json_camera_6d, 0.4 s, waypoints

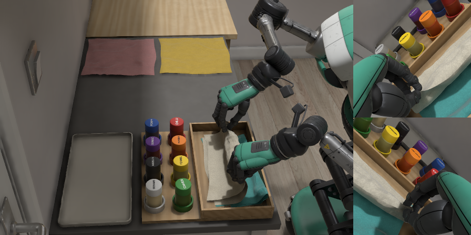R 139 23 1226, -14 79 60, -96 4 -28, 0, tips 18 44 122, 24 58 125, 6 55 125, -10 43 56, -22 42 51. L 157 142 1075, -13 76 64, 97 22 -7, 0, tips 18 -46 121, 24 -58 126, 5 -49 122, -10 -43 56, -22 -41 51. Base. Camera 863, 1 -78 -63
{"right": {"position": [0.139, 0.023, 1.226], "rotation": [0.246, 0.609, -0.754, -0.960, 0.044, -0.277], "gripper": 0.000, "thumb": [0.018, 0.044, 0.122], "index": [0.024, 0.058, 0.125], "middle": [0.006, 0.055, 0.125], "ring": [-0.010, 0.043, 0.056], "little": [-0.022, 0.042, 0.051]}, "left": {"position": [0.157, 0.142, 1.075], "rotation": [0.192, -0.613, 0.767, 0.973, 0.219, -0.068], "gripper": 0.000, "thumb": [0.018, -0.046, 0.121], "index": [0.024, -0.058, 0.126], "middle": [0.005, -0.049, 0.122], "ring": [-0.010, -0.043, 0.056], "little": [-0.022, -0.041, 0.051]}, "base": [0.000, 0.000, 0.000]}

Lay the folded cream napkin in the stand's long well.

{"right": {"position": [0.151, 0.037, 1.239], "rotation": [0.246, 0.611, -0.752, -0.959, 0.038, -0.282], "gripper": 0.000, "thumb": [0.018, 0.064, 0.112], "index": [0.021, 0.044, 0.119], "middle": [0.005, 0.043, 0.118], "ring": [-0.011, 0.042, 0.056], "little": [-0.021, 0.041, 0.052]}, "left": {"position": [0.169, 0.157, 1.088], "rotation": [0.191, -0.614, 0.766, 0.973, 0.221, -0.066], "gripper": 0.000, "thumb": [0.018, -0.065, 0.112], "index": [0.021, -0.042, 0.119], "middle": [0.005, -0.043, 0.119], "ring": [-0.011, -0.042, 0.056], "little": [-0.021, -0.041, 0.051]}, "base": [0.000, 0.000, 0.000]}
